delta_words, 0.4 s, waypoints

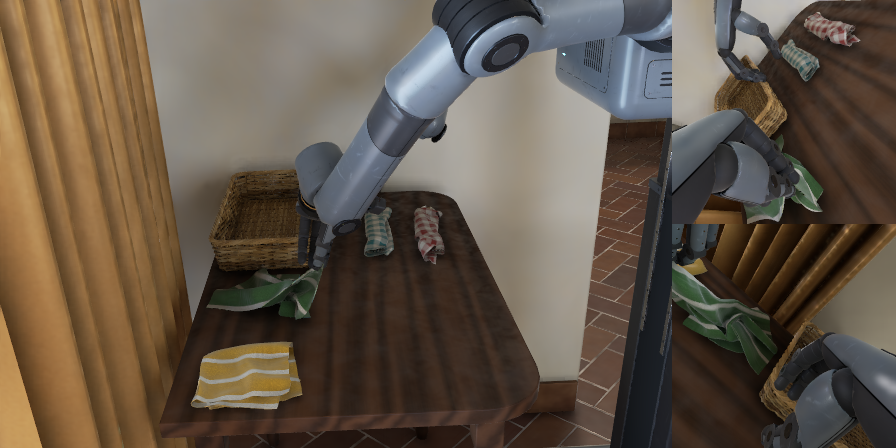R 10 512 1261, -1 100 0, -99 -1 -11, 37, tips 16 20 124, 26 73 125, 6 73 125, -15 74 121. L -50 517 1036, -19 98 -1, -2 -1 -100, 0, tips 15 -44 124, 24 -51 125, 6 -50 126, -13 -47 121. Base. Camera 648, -2 40 92, 100 4 0

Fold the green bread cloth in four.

R right 0 open 1t500500500i500500500m500500500r500500500 L right 12 up 48 near 11 tipaway 3 ccw 6 tipleft 1t506468484i498520491m500511494r500500500 B500500500
